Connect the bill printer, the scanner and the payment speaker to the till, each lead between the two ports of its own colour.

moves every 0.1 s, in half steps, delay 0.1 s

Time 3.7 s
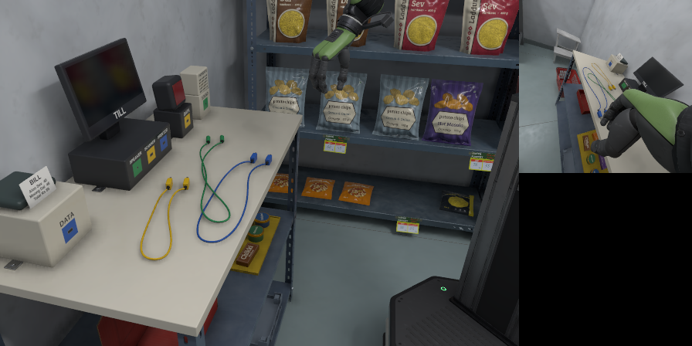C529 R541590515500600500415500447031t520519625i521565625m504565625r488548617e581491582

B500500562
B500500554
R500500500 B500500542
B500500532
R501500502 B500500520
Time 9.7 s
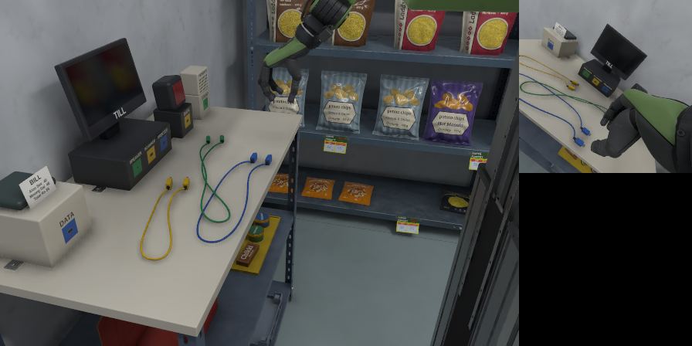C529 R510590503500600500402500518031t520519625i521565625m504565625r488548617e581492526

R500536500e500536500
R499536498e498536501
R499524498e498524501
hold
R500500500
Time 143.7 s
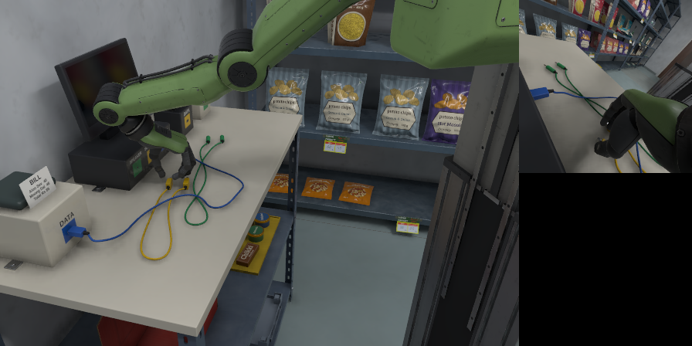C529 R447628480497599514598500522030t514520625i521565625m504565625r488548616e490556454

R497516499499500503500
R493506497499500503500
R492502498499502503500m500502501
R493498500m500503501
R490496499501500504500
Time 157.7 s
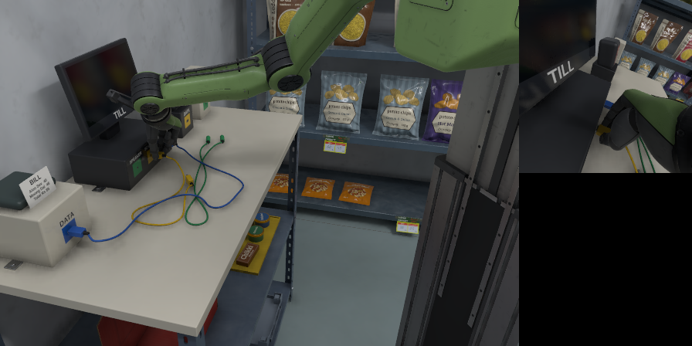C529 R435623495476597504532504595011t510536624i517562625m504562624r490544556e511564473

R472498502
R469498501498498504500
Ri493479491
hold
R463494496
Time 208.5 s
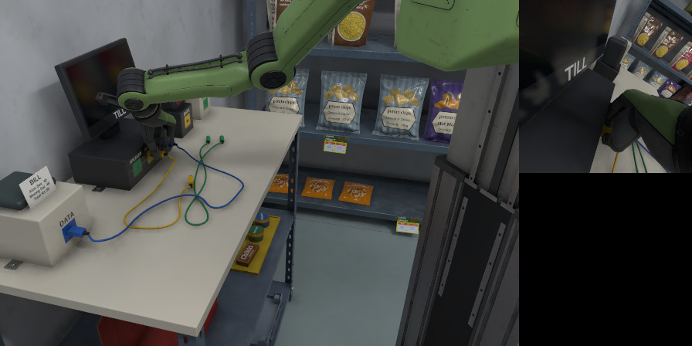C529 R434624496491600500531503595010t507537623i524560626m507563626r490543555e502561469

R506498494503496501500t510526489i497485494m500483492
R506498494t509523491i498486495m501485493
R502500496500500500500t507521492i499487495m499486494
R502500499t505520493i499488496m499488495
Rt504519493
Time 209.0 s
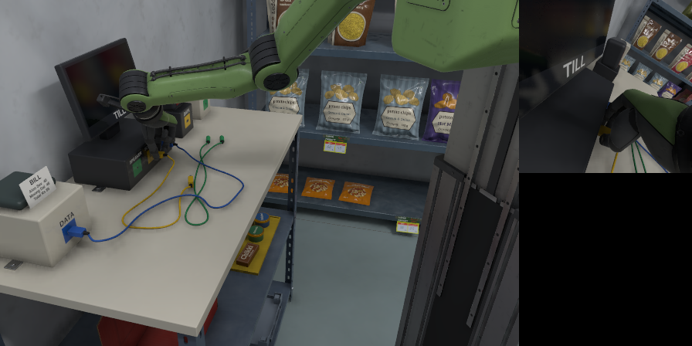C529 R435624496491600502530501595012t510535624i524561626m507562626r490543555e505562470

Ri498490497m499490496
Rt504518494
Rt503514496i499493498m499492497
Rt501505499i500498499m500497499
R502500499t500499500i500501500m500501500
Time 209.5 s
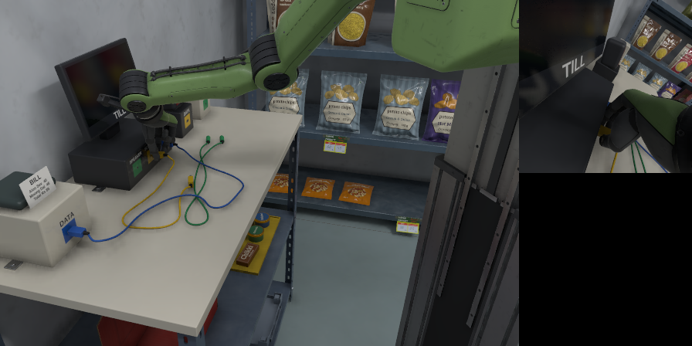C529 R435624496491600502530501595013t510533624i524561626m507562626r490543555e505562471

Rt500499500i500502500m500502500
R501500497t500498500i500503500m500503500
Rt500497500i500504500m500504500
R499498498500498500500
Rt502498500m499500500r500498504
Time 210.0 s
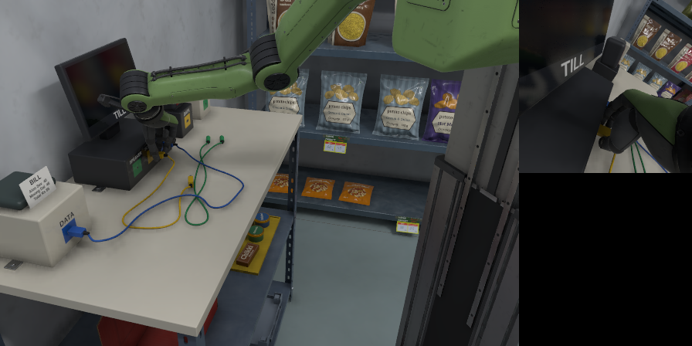C529 R435624496491600501530501595021t510530624i524565626m507567626r490543555e505562470

R500500500t504499500i499500500m499499499r500499505
Rr500499505
Rm500499500r500499506
Rt501500500
Rt501500500r500499504
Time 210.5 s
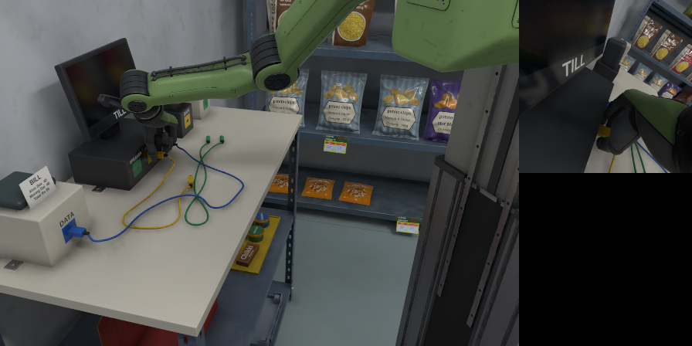C529 R435624496491600501529501596022t514528624i524566626m507566626r490541563e505562471

R503500498500502500500
R508500497500504500500
R512500497502506499500
R514500496502506499500
R509500496
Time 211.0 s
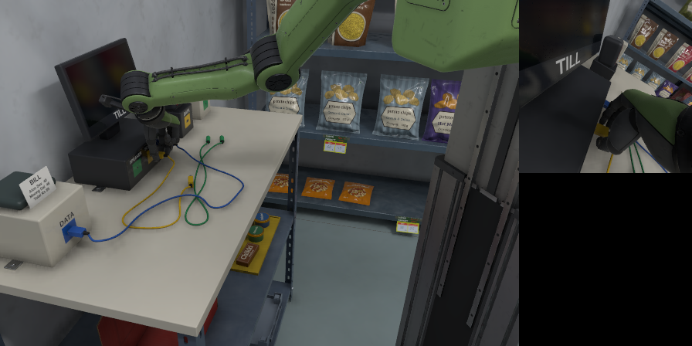C529 R437624495492600502532500595022t515529624i523566626m507565626r490540566e506562471

hold
hold
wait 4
R502500499t500505500i500494500m500494500
hold
R503500501i500494499m500494499
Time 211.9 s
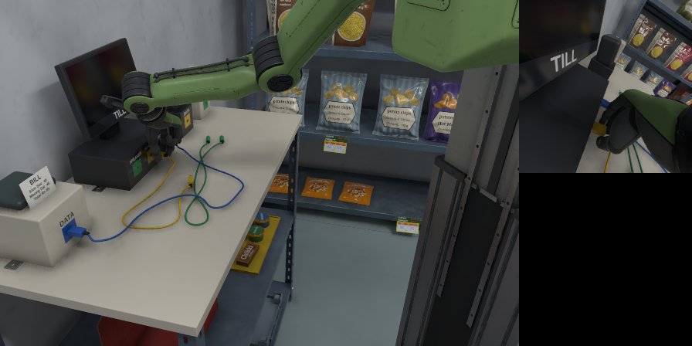C529 R438624495492600503533500594016t515531624i524563626m507562626r490540566e507563471

Rt500499500i500498499m500494499
Rm500494500
Rm500495500
Rm500494500
Rt501506498i500498499m499497498
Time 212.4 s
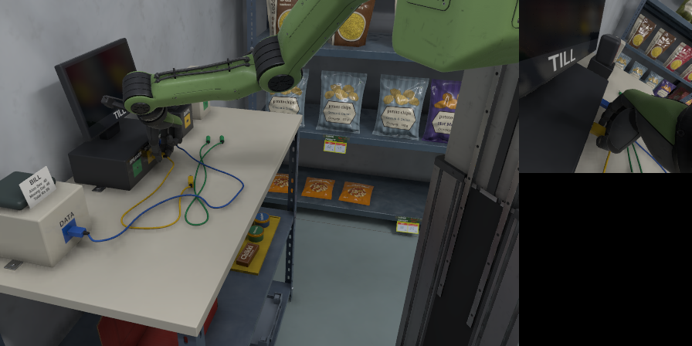C529 R438624495492600503533500594013t515530625i524561625m507556626r490540566e507563471

R499500498t501514496i499494498m499494496r500500498
Rt502520494i498491498m499491495r500500497
Rt501515496i499494498m500493496r500500497
Ri499494498r500500497
Rm499493497r500500497
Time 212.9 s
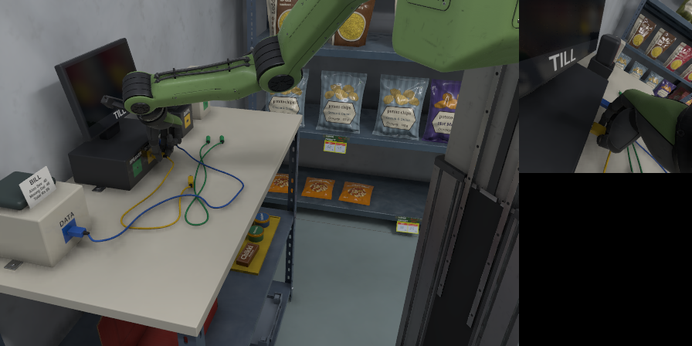C529 R438624495492600503533500594010t515532624i524560625m507555626r490540563e507563471

R496500501r500500497
R493500500
R488498501m500492496r500501497
R487498502498500501500t503517495i499492498m500491496
R481498501t503519494i499491497m499490495r500501498
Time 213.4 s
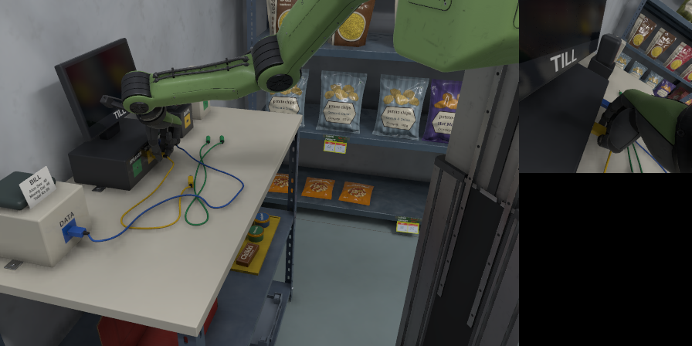C529 R438624495493600502534500594010t514532624i523560625m506555626r490541558e506563470

R477498501497500502500m499490495r500501498
R474498501r500501499
R471496500498498504500r500501499
R469496501
R468496502
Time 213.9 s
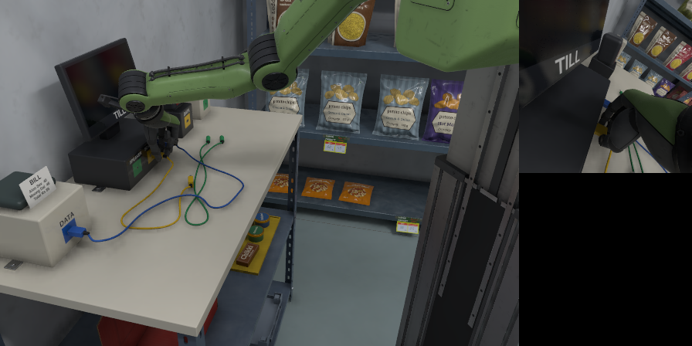C529 R437624495494600501534502594010t512534624i524560625m505557626r490543556e503562469

R469496501498498504500
R470494498
R469496501
R469496501
hold
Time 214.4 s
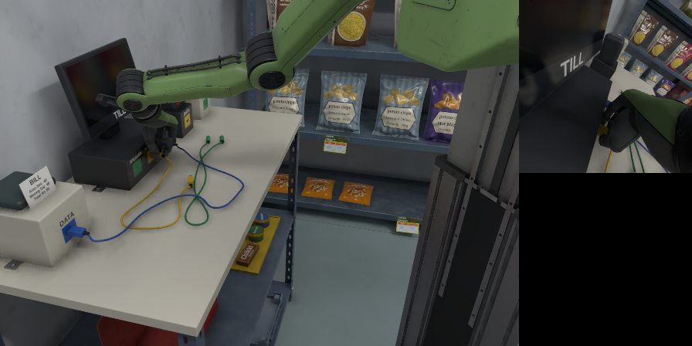C529 R436624495494600500535503594010t511534624i524561625m505557626r490543556e502561468

hold
R483496499502496506500t505516495i498490497
R496498498503496505500t504509497i499495498m501495496r500499503
R502500499t503497500i500503500m501506499r500498508
R505500497504498502500t503491501i500507500m501512499r500499507
R505496497t502489501i500507500m501512500r500499506
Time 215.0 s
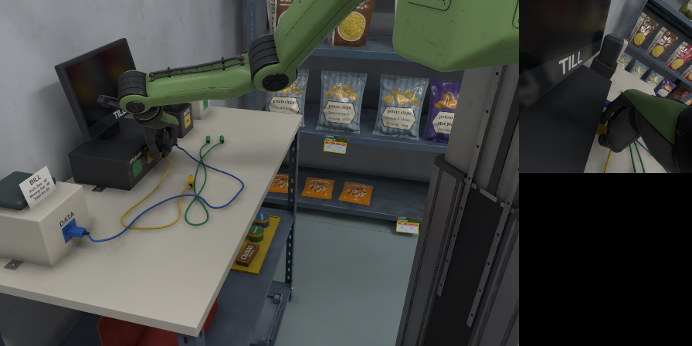C529 R436625495492600501533501594012t513534623i524563625m506559625r490541559e504562470

R506496501t501492500i499505499m501510500r500499504
R506490501502502499500t500497500i500502500m500503500
R512478497503502498500m500499500r500500501
R534462490508500497500
R557454481512500497500i500499500
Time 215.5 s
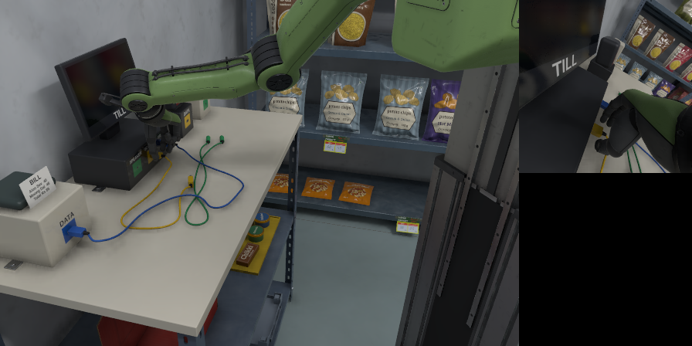C529 R438622495492600504534499594032t515524624i524570625m507571625r490540566e507562471

R573460476512500497500
R574470475511498498500
R557482481506498498500
R536492488504498499500
R516498494
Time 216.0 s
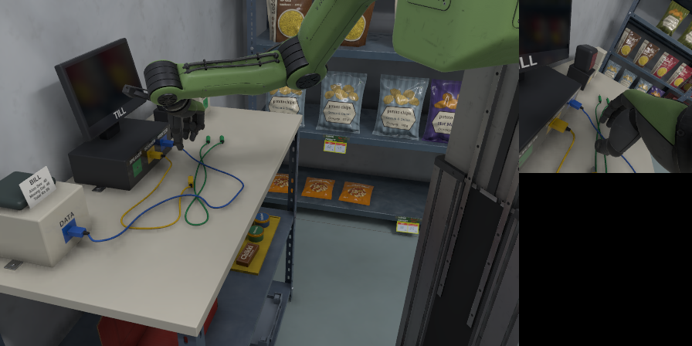C529 R455613490493599513532489594030t515524624i524569625m507569625r490540566e521564479

hold
R500500500
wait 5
Ri500502500m500499500
Rt500492501i499511502m499492496
Rt500479502i496524502m498481479
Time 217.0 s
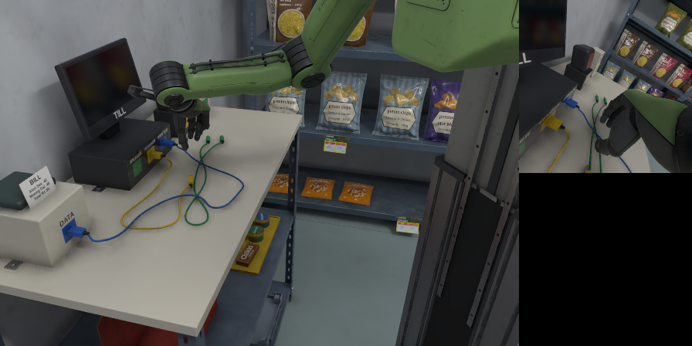C529 R457612490494599514532489594031t515523624i524571626m507568625r490540566e522564480

Rt500470500i494530499m499476461
Rt500473497i494523496m501485460
Ri495512497m501495477
Rm501499491
Rm500500495
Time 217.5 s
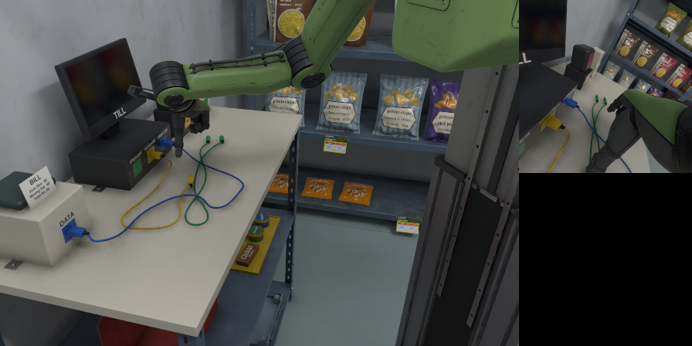C529 R457612490494599514532489594070t515489623i516605624m506543579r490540566e522564480

hold
R495500503501496504500t500508501i500492501
R484504513502486513500t500511501i500488501
R473496525504486521500t500513500i500489500
R465480538508500526500t500511496i500494497
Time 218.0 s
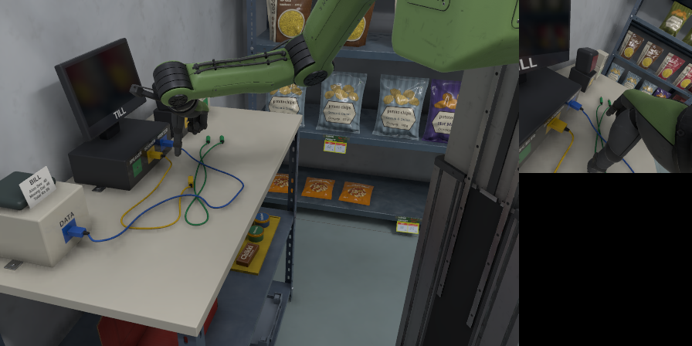C529 R454613491487598514527490596056t515497624i515593627m506543574r490540566e524563482

R469468537509516525500t500512490i500491488
R486466526507528514500t501512484i501488483
R499470513506532506500t501510487i501490486
R506476506503528501500t501512492i501491493
R506486501502518499500t501510497i501491498
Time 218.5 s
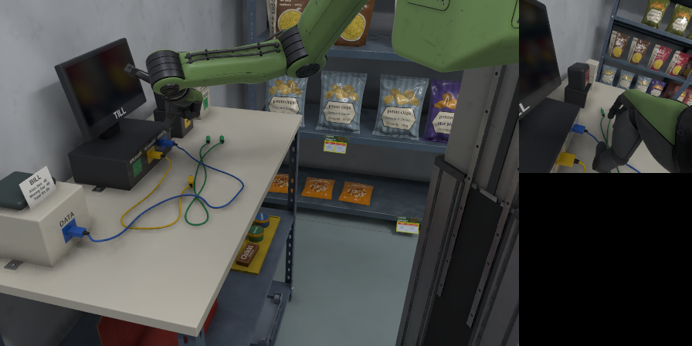C529 R449605499476594524546489588028t516516608i516576608m506543574r490540566e520560484

Rt500505499i500495500
R503498501i501495500
Ri500497500
hold
Rt501503500i500499500
R500500500t500501499i500498499 B500500499
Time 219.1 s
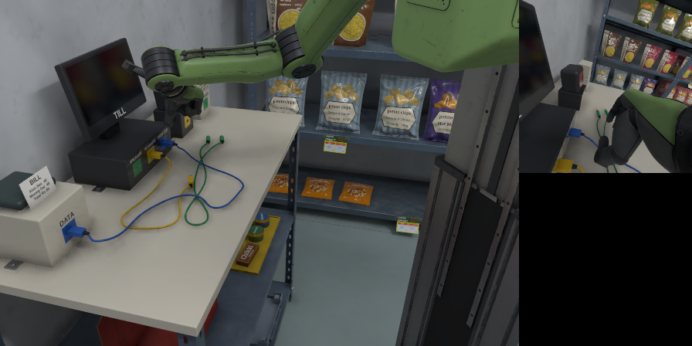C529 R450604499479594526550488586016t516524606i517567608m506543574r490540566e518560483

Rt501503500i500499500 B500500488
Rt500502499i500497499r500500499 B500500471
R501500502t501506499i501494498m501500497r500500497 B500500456
R502500503500500500500t500501500i500499500m500501500r501500500 B500500453
Rt500499501i499503501r500500501 B500500462
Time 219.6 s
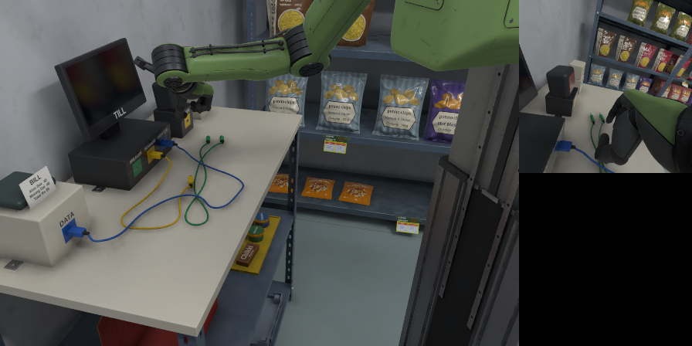C529 R457604508481594527556488582010t517528605i518564607m506543573r490540565e525560487

Ri499504501m500500502 B500500481
R497500495
hold
hold
hold
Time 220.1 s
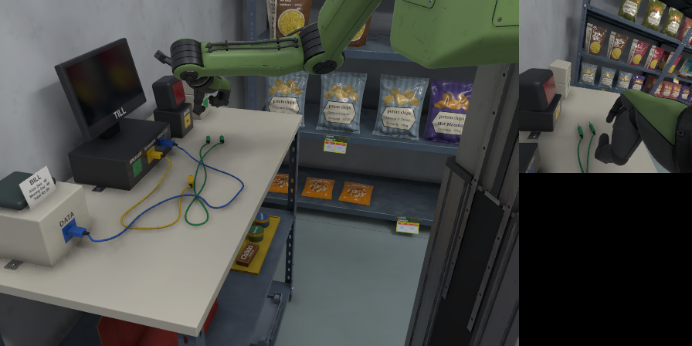C529 R465604516482594528562488578013t517527606i517567608m506543574r490540566e531560491

hold
hold
hold
R500502500
R500514500e500514500
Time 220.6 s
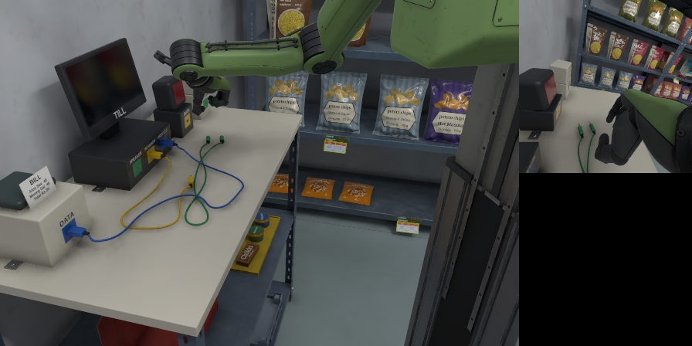C529 R465604516482594528562488578013t517527606i517567608m506543574r490540566e531560491

R500530500e500532500
R499546498e500544500
R499554498e501548497
R499556498e501550497
R499552498e501548497
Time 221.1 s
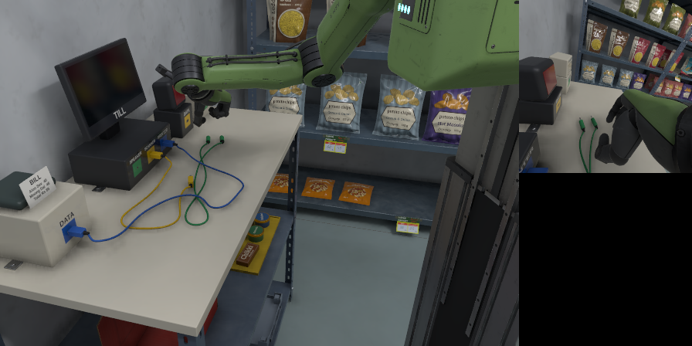C529 R465613516482594528562488578013t517527606i517567608m506543574r490540566e531568490

R499546498e500544500
R500544500e500544500
R500536500e499542503
R499522498e499530503
hold
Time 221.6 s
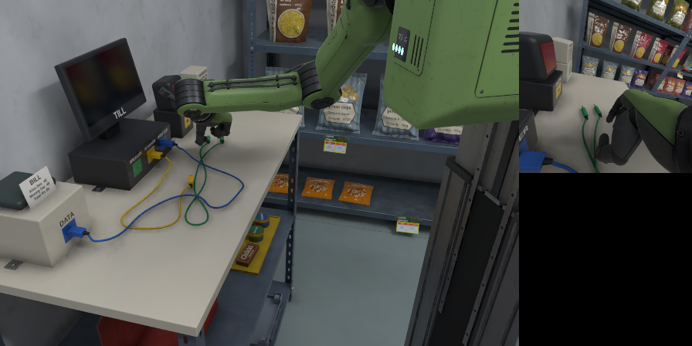C529 R465626516482594528562488578013t517527606i517567608m506543574r490540566e531581491

hold
hold
hold
hold
R482478519506498513500
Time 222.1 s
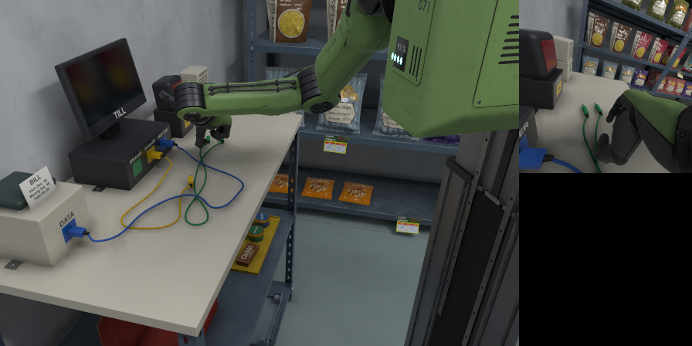C529 R465626516482594528562488578013t517527606i517567608m506543574r490540566e531582491

R463454539515498526500
R461446553516512535500
R466452557514532536500
R473466554509546535500
R482486548504552531500
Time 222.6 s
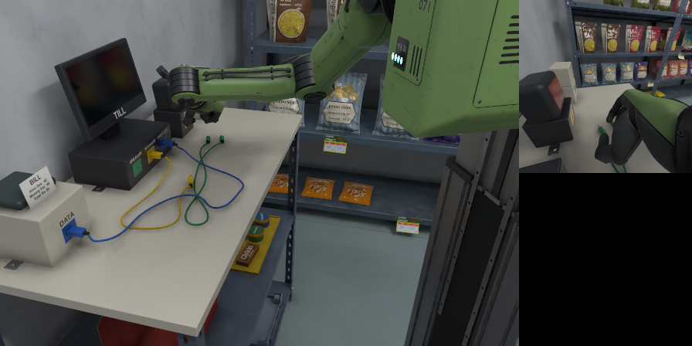C529 R456615528465583543574497567013t517527606i517567608m506543574r490540566e528577495

R492506542499556524500
R500518536497558517500
R510530522491556504500
R518540505483552492500
R528540488478544481500
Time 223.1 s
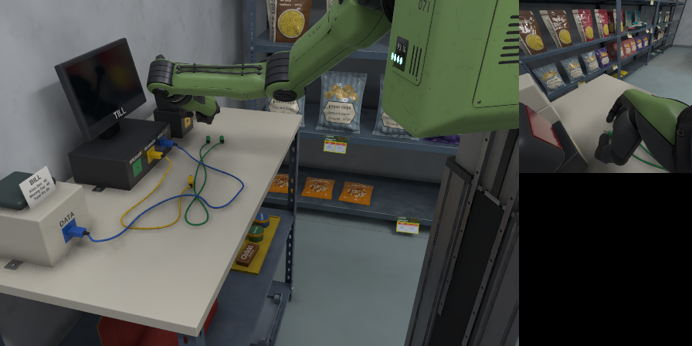C529 R456619537479581555597510521013t517527606i517567608m506543574r490540566e513575489

R536536478475536476500
R535526477477526477500
R529514478483518482500
R516506487491510489500
R506502494
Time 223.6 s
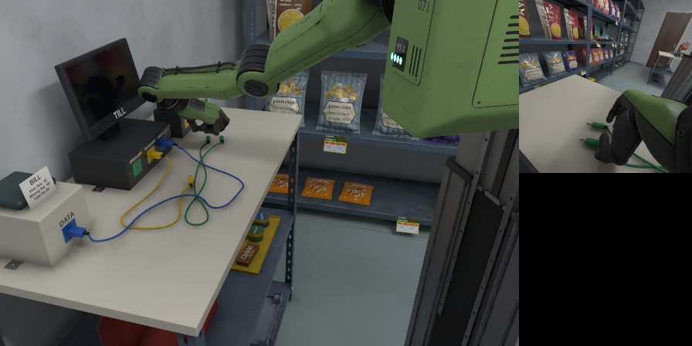C529 R465627532508591541600494494013t517527606i517567608m506543574r490540566e499569482

hold
hold
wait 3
R496504508501488502500
R491510516502478506500
R488510518502474506500
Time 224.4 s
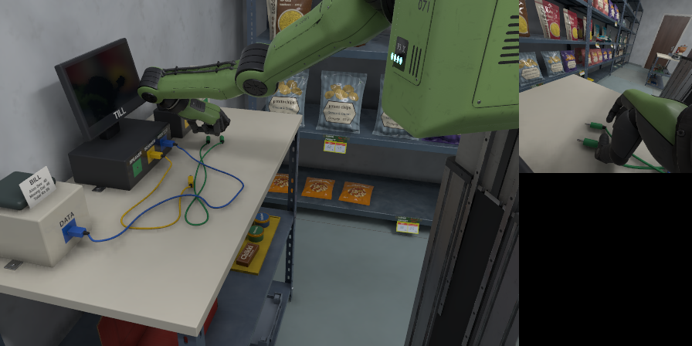C529 R465627532507591541600493497013t517527606i517567608m506543574r490540566e499570482

R488510515502474506500
R492520513501480504500
R496532512498490504500
R498532508498496504500
R499526503498496504500
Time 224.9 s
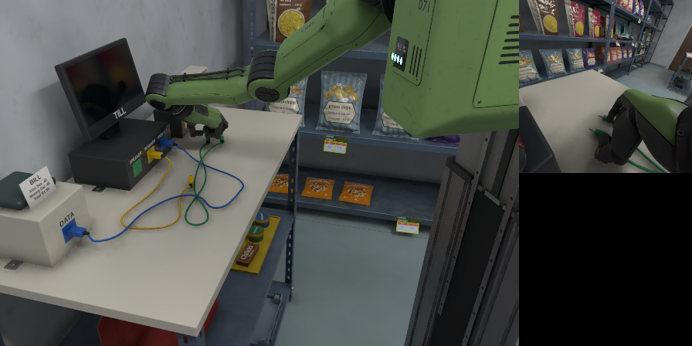C529 R462632536495591541599498515013t517527606i517567608m506543574r490540566e503573483

R500520500
R502514499
hold
Ri499501502
R497514499
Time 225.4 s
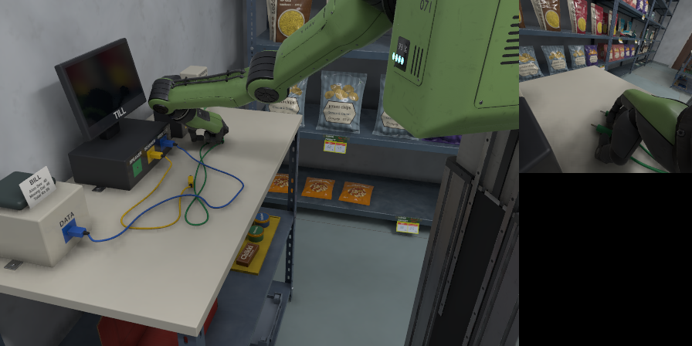C529 R462635536493591540598500517012t517527606i518565606m506543574r490540566e503573483

Ri499502502
hold
R497510499i499503502
R497500499500502500500
R498488497502504499500
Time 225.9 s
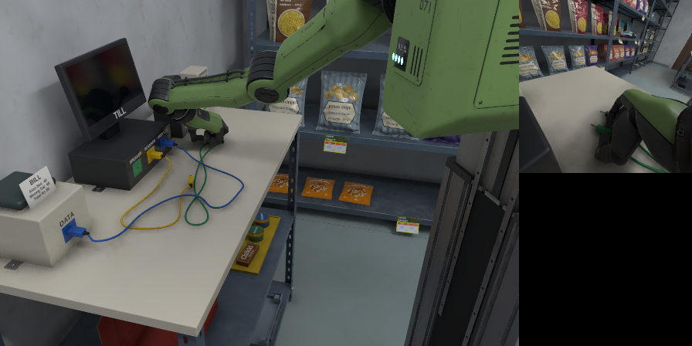C529 R462635536494591540598499517012t517527606i518565607m506543574r490540566e503573483

R496470486503506498500
R497464481503506498500i500499499
R500478486
hold
hold
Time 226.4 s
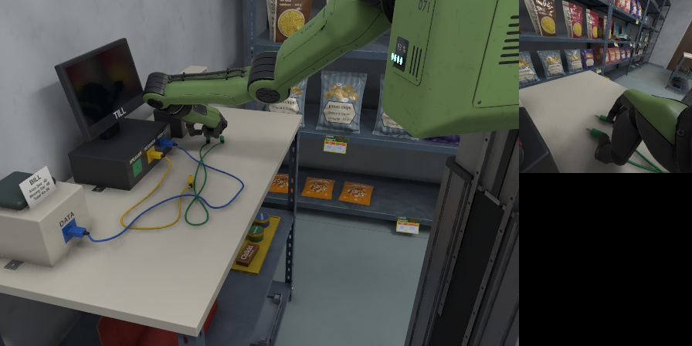C529 R462629533497591542599497514013t517527606i517567608m506543574r490540566e504574483

Ri502497501
hold
Ri502497501
Ri501497501
Ri501497501
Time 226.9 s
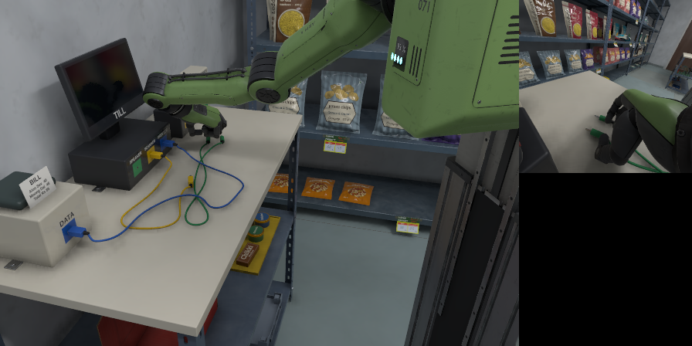C529 R462629533497591542599497514011t517527606i519564609m506543574r490540566e504574483

Ri501497501
Ri501497501
Ri501496501
hold
Ri500496501
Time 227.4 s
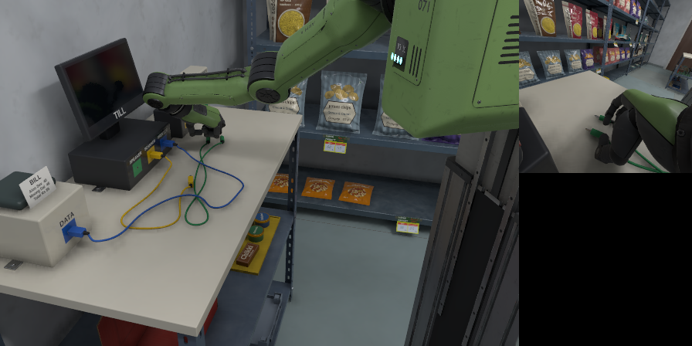C529 R462629533497591542599497514009t517527606i521559611m506543574r490540566e504574483

Ri500496501
hold
Ri500496500
Ri500498501
hold
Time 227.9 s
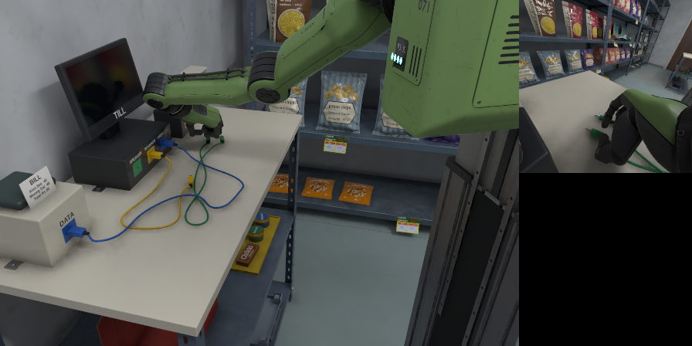C529 R462630533497591542599497514006t517527606i521553612m506543574r490540566e504574483

Ri500501502
hold
Ri500501502
Ri500501502
Ri500502502
Ri500502502
Ri500502502
Ri500502502
Ri500502502
Ri500502502
R501500502500502500500i500502502
R507504503i500502502
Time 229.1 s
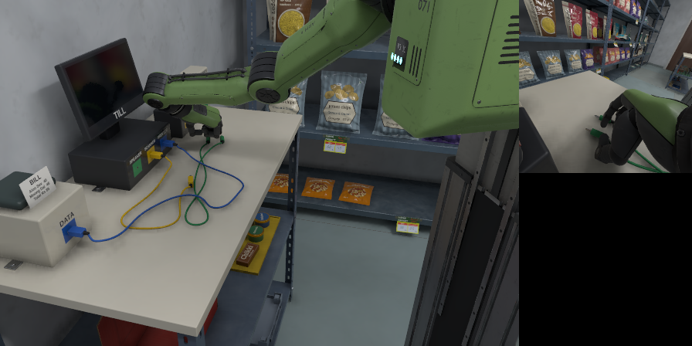C529 R462630534497591542599497513009t517527606i521559620m506543574r490540566e504574483

R511508505501502497500i500502502
R509514503i500503502
R504516502500500500500i500503502
Ri500503501
R499504498i500503501
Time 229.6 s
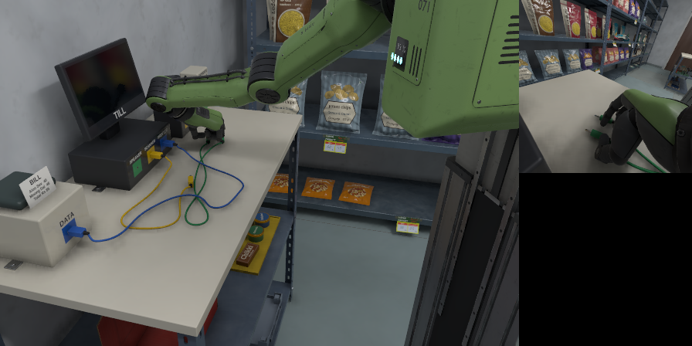C529 R464632535498591542599496512011t517527606i521563624m506543574r490540566e504574483

R499500498i500503501
R499500498500500500500
Ri500502501
R500500500
R496500498498498501500
R488500496499496503500
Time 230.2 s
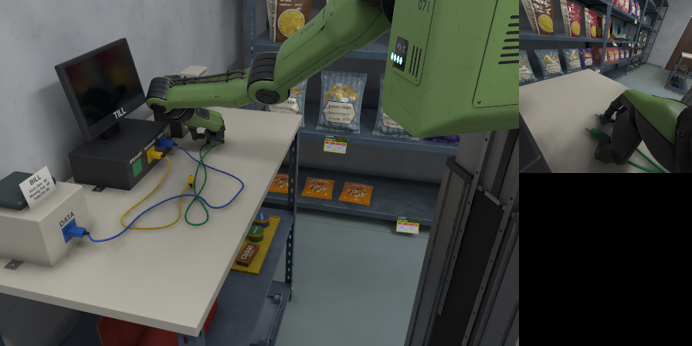C529 R463633534498591542599497512013t517527606i521567625m506543574r490540566e504574483

R482500495498494504500
R483498497498492504500
R484498498498494504500
R484500498498494504500
R486500497498494504500
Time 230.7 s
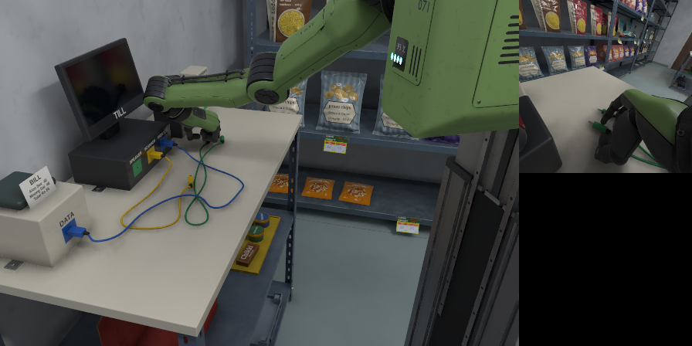C529 R460633533493591540598500518013t517527606i521567625m506543574r490540566e503574482

R489498498
R493498500499498503500
hold
hold
hold
